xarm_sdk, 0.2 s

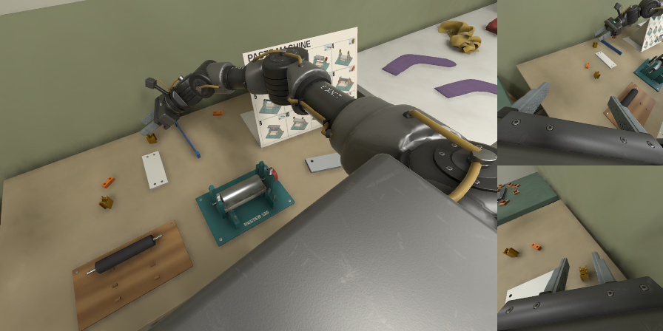R 739 -81 876, 35 76 -54, 91 -42 0, 43. L 528 348 990, 47 -67 -57, -82 -57 0, 110. Base. Camera 109 -43 1393, 47 -35 -81, -59 -80 0
right.set_servo_cartesian([738.8, -81.1, 875.8, -179.8, -57.0, 65.3])
right.set_gripper_position(335)
left.set_servo_cartesian([528.3, 348.1, 989.7, 179.7, -55.2, -54.8])
left.set_gripper_position(850)
base.move(0.0, 0.0, 0.0)

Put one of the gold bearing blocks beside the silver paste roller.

right.set_servo_cartesian([737.9, -81.4, 865.7, -179.8, -57.0, 64.8])
left.set_servo_cartesian([528.2, 348.0, 989.7, 179.7, -55.2, -54.8])
